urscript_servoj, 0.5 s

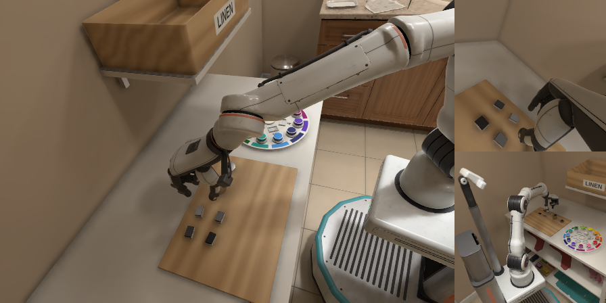R joints -39 18 91 -32 44 22, 603 409 878, 0 -1 -100, 95 32 0, 30, tips 22 31 177, 22 102 179, 9 62 105, -14 57 94, -30 56 84. Torso joints 324. Camera 282 663 1438, 43 -54 -72, -85 -52 -11
servoj([-0.6875, 0.3124, 1.5936, -0.5614, 0.7621, 0.3839])
rq_move(199)
set_thumb([0.022, 0.031, 0.177])
set_index([0.022, 0.102, 0.179])
set_middle([0.009, 0.062, 0.105])
set_ring([-0.014, 0.057, 0.094])
set_little([-0.030, 0.056, 0.084])
set_torso([0.324])

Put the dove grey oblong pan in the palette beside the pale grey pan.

servoj([-0.7016, 0.3609, 1.5895, -0.4955, 0.6762, 0.3395])
set_thumb([0.022, 0.030, 0.177])
set_index([0.021, 0.102, 0.179])
set_ring([-0.014, 0.057, 0.093])
